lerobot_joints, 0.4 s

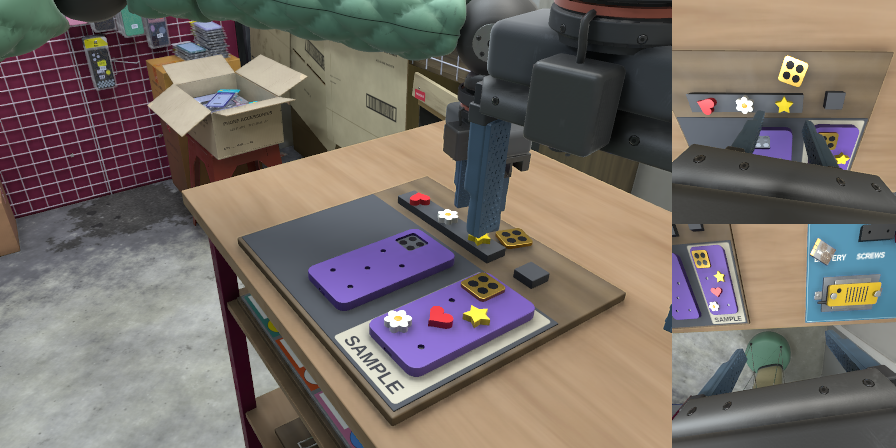R joints -17 134 26 119 128 -73 40, 615 -335 244, 0 0 -100, 0 -100 0, 110. L joints 104 13 -104 78 106 -83 40, 863 -97 74, -1 0 -100, -37 -93 0, 54. Torso joints 540. Camera 352 -451 426, 54 66 -52, 76 -65 -3
{"right_j1.pos": -16.9, "right_j2.pos": 133.7, "right_j3.pos": 26.1, "right_j4.pos": 119.3, "right_j5.pos": 128.1, "right_j6.pos": -73.2, "right_j7.pos": 40.4, "right_grip.pos": 100, "left_j1.pos": 104.2, "left_j2.pos": 13.0, "left_j3.pos": -103.8, "left_j4.pos": 77.8, "left_j5.pos": 105.9, "left_j6.pos": -82.9, "left_j7.pos": 40.1, "left_grip.pos": 49, "t1.pos": 540.2}

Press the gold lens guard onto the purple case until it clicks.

{"right_j1.pos": -16.9, "right_j2.pos": 133.8, "right_j3.pos": 26.2, "right_j4.pos": 119.4, "right_j5.pos": 128.2, "right_j6.pos": -73.1, "right_j7.pos": 40.5, "right_grip.pos": 100, "left_j1.pos": 101.7, "left_j2.pos": 7.9, "left_j3.pos": -103.3, "left_j4.pos": 66.3, "left_j5.pos": 105.1, "left_j6.pos": -83.8, "left_j7.pos": 28.1, "left_grip.pos": 45, "t1.pos": 540.5}
